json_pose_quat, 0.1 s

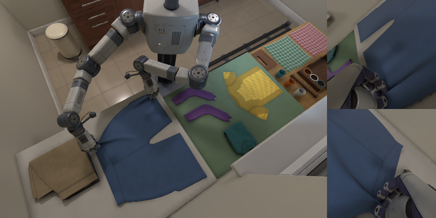R 708 -398 22, 0 0 -100, 84 54 0, 1, tips 19 42 123, 23 58 126, 4 58 125, -12 52 122, -28 54 109. L 385 -109 23, 0 0 -100, -84 -54 0, 0, tips 17 -45 121, 22 -59 125, 4 -56 124, -12 -54 122, -28 -56 109. Base. Camera 836 -36 914, -37 2 -93, -2 100 3
{"right": {"position": [0.708, -0.398, 0.022], "rotation": [0.000, -0.481, -0.877, -0.001], "gripper": 0.001, "thumb": [0.019, 0.042, 0.123], "index": [0.023, 0.058, 0.126], "middle": [0.004, 0.058, 0.125], "ring": [-0.012, 0.052, 0.122], "little": [-0.028, 0.054, 0.109]}, "left": {"position": [0.385, -0.109, 0.023], "rotation": [0.001, -0.877, 0.481, 0.001], "gripper": 0.000, "thumb": [0.017, -0.045, 0.121], "index": [0.022, -0.059, 0.125], "middle": [0.004, -0.056, 0.124], "ring": [-0.012, -0.054, 0.122], "little": [-0.028, -0.056, 0.109]}, "base": [0.000, 0.000, 0.000]}

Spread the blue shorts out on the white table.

{"right": {"position": [0.708, -0.398, 0.036], "rotation": [0.000, -0.481, -0.877, 0.000], "gripper": 0.000, "thumb": [0.019, 0.067, 0.110], "index": [0.020, 0.041, 0.118], "middle": [0.004, 0.051, 0.122], "little": [-0.028, 0.053, 0.109]}, "left": {"position": [0.385, -0.109, 0.039], "thumb": [0.019, -0.066, 0.111], "index": [0.020, -0.043, 0.119], "middle": [0.004, -0.051, 0.121], "ring": [-0.012, -0.053, 0.122], "little": [-0.027, -0.056, 0.109]}}
